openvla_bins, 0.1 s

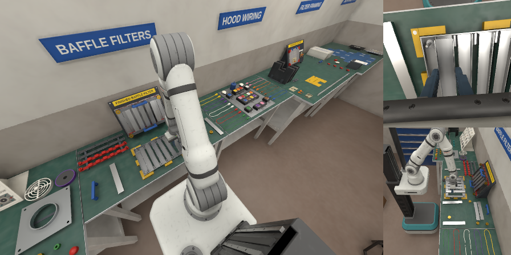R -99 100 836, 0 64 77, -83 42 -35, 29. Base. Camera 769, 0 -64 -77

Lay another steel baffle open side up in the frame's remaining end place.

128 133 134 128 128 128 56 128 128 128
